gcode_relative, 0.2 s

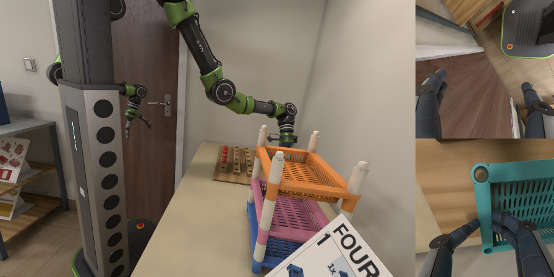R 496 -559 79, 11 -5 -99, 85 53 7, 16, tips 0 -16 143, 12 17 147, -12 17 147. L 208 207 92, 29 -3 -96, -95 9 -29, 126, tips 0 75 145, 12 -74 147, -12 -74 147. Base. Camera -393 -795 437, 75 59 -31, 64 -76 8

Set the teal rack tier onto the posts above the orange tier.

T1 G91 G1 X-0.3 Y0.4 Z14.0 A0.0 B-0.2 C0.0 S1.0
T1 M100 (thumb) 0.0 -1.5 0.4
T1 M100 (index) 0.0 -0.8 -1.1
